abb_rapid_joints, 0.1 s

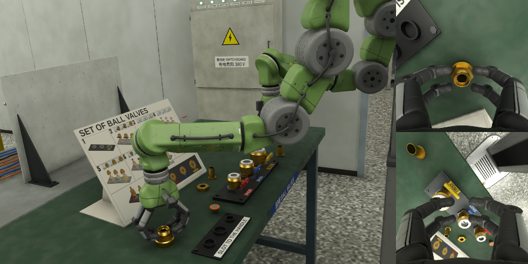R joints -22 -42 44 106 127 139 7, 296 -111 130, -1 0 -100, -78 62 0, 23, tips 19 -20 131, 18 19 131, -18 19 131, -18 -19 130. L joints 30 -2 20 75 142 114 -14, 415 392 25, -1 -1 -100, 58 81 -1, 33, tips 18 25 130, 18 -25 130, -18 -25 130, -18 25 130. Torso joints 847. Base. Camera -83 1045 532, 48 -83 -29, -88 -48 -8
T_ROB_R: MoveAbsJ [-21.7,-41.6,43.8,105.8,127.1,138.6,7.4], vmax, fine, tool0;
T_ROB_R: g_MoveTo 23.0;
T_ROB_R: Set_thumb [18.9,-19.6,130.7];
T_ROB_R: Set_index [18.4,19.4,130.6];
T_ROB_R: Set_middle [-18.4,19.4,130.9];
T_ROB_R: Set_ring [-18.4,-19.4,130.5];
T_ROB_L: MoveAbsJ [30.2,-1.8,19.9,74.9,142.3,114.4,-13.7], vmax, fine, tool0;
T_ROB_L: g_MoveTo 33.3;
T_ROB_L: Set_thumb [18.4,24.7,129.7];
T_ROB_L: Set_index [18.4,-24.6,129.6];
T_ROB_L: Set_middle [-18.4,-24.6,129.6];
T_ROB_L: Set_ring [-18.4,24.6,129.6];
Set_torso [847.5];
Set_base [0.0,0.0,0.0];

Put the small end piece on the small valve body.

T_ROB_R: g_MoveTo 23.4;
T_ROB_R: Set_thumb [18.8,-18.8,130.4];
T_ROB_R: Set_index [18.4,19.8,130.8];
T_ROB_R: Set_middle [-18.4,20.0,131.1];
T_ROB_R: Set_ring [-18.4,-19.8,130.6];
T_ROB_L: MoveAbsJ [30.2,-1.3,18.7,74.2,143.6,111.9,-12.4], vmax, fine, tool0;
T_ROB_L: g_MoveTo 36.6;
T_ROB_L: Set_thumb [18.4,27.0,130.0];
T_ROB_L: Set_index [18.4,-26.6,130.5];
T_ROB_L: Set_middle [-18.4,-26.6,130.5];
T_ROB_L: Set_ring [-18.4,26.6,130.5];
Set_base [0.2,0.0,0.0];
